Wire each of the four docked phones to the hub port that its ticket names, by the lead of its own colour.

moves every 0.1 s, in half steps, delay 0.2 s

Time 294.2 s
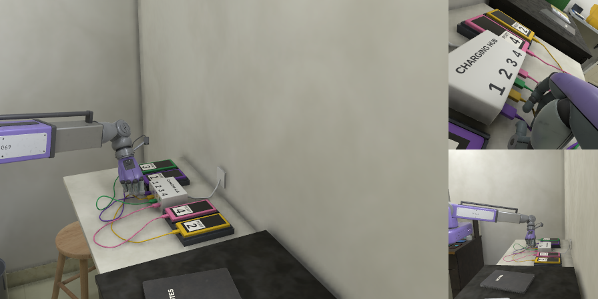C524 R436693588514599507535501407002t517532604i518561605m507536587r492531578l481532571e401638589

Rt500499500
Rt500501500
Rt500502500
Rt500503500i500497500
Rt500505500i500496499
hold
Ri501496499
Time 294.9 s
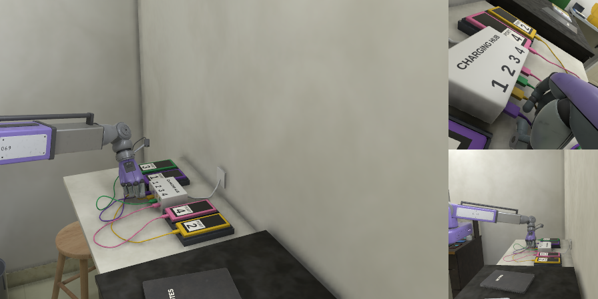C524 R436695588514599507536502407000t517534604i519560604m506536587r492531578l482532570e401639589

Rt500502500i500496499
R500500498t500502500
Rt500502500i500496499
Rt500498500i500499500
R500498498t501501498i501497498m500500499r500500498l500500499
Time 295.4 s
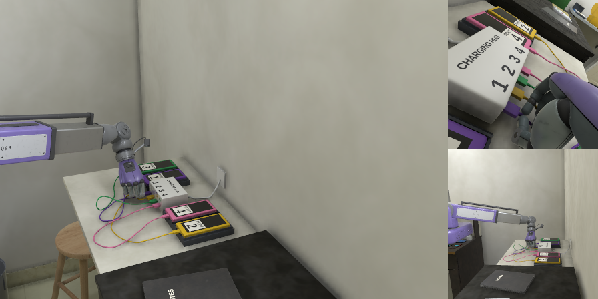C524 R436695588514599507536502407000t517539604i519555603m506536587r492531578l482532570e401639589

Rt501503498i501496498m501498496r500499496l501499497
Ri501496498l501499496
Rm500498496r500499496
R502498500t500504498m500499496r500499496l501500497
R502500500i500497498m500499496r500499496l501500497
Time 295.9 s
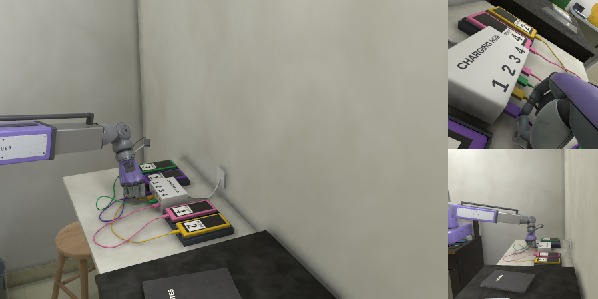C524 R436695588514599507536502407000t518539603i520553602m507535584r492530575l482532568e401640589

R504500501
R504500501m500500498r500500497
R506500501
R508500503
R508500503
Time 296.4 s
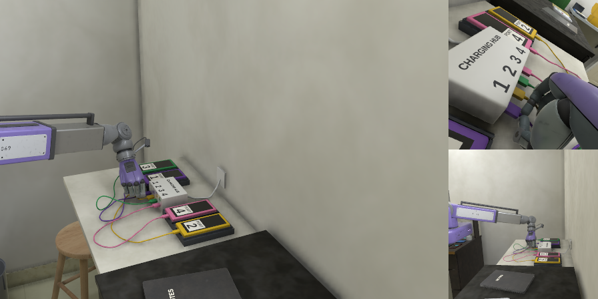C524 R436695588514599507536502407000t517540603i520553602m507534579r492529571l483531563e402640589

R508500503
R510500504t502504499i501496498m500500499r500500498
R512500504t502504498i501495497m500499498r500500497l501500499
R513500506t502505498m500499497l501500498
R515502506t502505497i501494496m500499496r500500496l501500498
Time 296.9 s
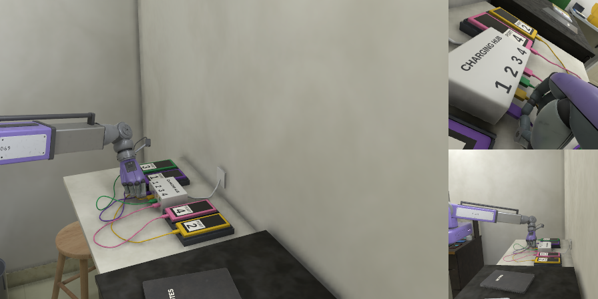C524 R437695588514599507535501406000t516541603i520554602m507534578r492530570l483531563e402640590

R515502506
Rt503506496i502492495m500500496r500500496l501500498
hold
Rm500500497r499500496l501500498
hold
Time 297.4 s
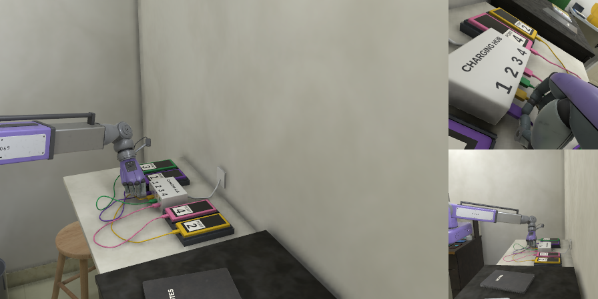C524 R437695589514599507535501406000t516541603i520554602m507533573r492529566l483531559e403640590

R513502506
R506502501t502503498i501496498m500500502r500500502l500500502
R498502498t502497500i500503500m500501505r500500503l500500504
R496502497t501493503i499507502m500502510r499501510l500501511
Rt500492502i498509503m500501507r499501507l500500507
Rt500492502i498508503m500501505
R500496498t501497500m500501503r500501503l500501502
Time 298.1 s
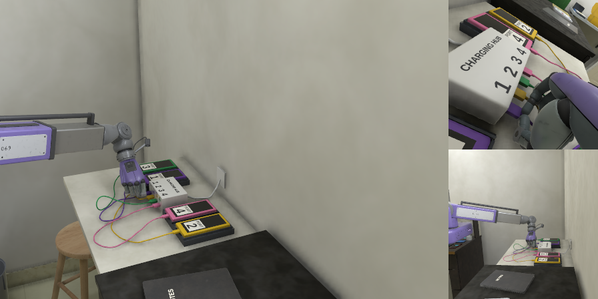C524 R437695588514599507536502407000t517540602i520555602m507533574r492529567l482531560e402640589

R497482495i500501500m500501503r500501503l500501502
R493466495i500499500m499501503r500501503l500501502
R487450492502498500500m499501503r500501502l500501504
R480440489502498502500t500498499i500501500m499501503
R467432481503496507500t499495499i499505500r500500501l500500502
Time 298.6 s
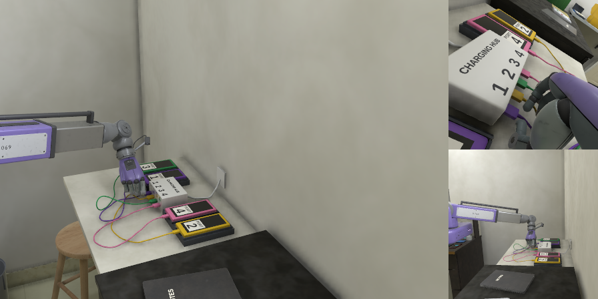C524 R436693588514599507536502407001t518533605i518563605m507535582r491531576l482532567e401637589

R453428474506492513500t499492500i499509500m500501502l500500501
R444428469508492515500t499490502i499511500
R440428468507492517500t499491502i499509500m500500501
R442430471505492517500
R448436471505492517500
